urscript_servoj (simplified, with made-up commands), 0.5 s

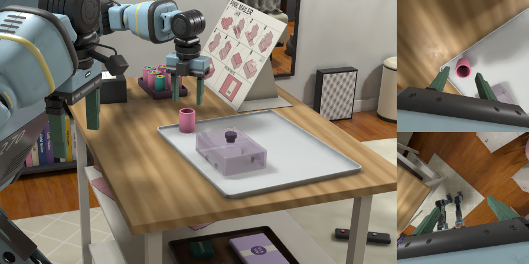R joints 138 53 -64 124 -58 115 -100, 360 -240 288, 0 0 -100, 0 -100 0, 110. L joints 121 104 -84 125 93 -94 105, 325 500 99, 0 1 -100, 99 -11 0, 60. Torso joints 328. Base. Camera 805 -1110 698, -25 89 -38, 96 28 2
right: servoj([2.4119, 0.9301, -1.1237, 2.1593, -1.0208, 2.0032, -1.7501])
right: rq_move(0)
left: servoj([2.1182, 1.8082, -1.4672, 2.1813, 1.6147, -1.6410, 1.8390])
left: rq_move(116)
set_torso([0.328])
set_base([0.000, 0.000, 0.0000])

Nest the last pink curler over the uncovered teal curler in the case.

left: servoj([2.0976, 1.8004, -1.4882, 2.1861, 1.5972, -1.6012, 1.8501])
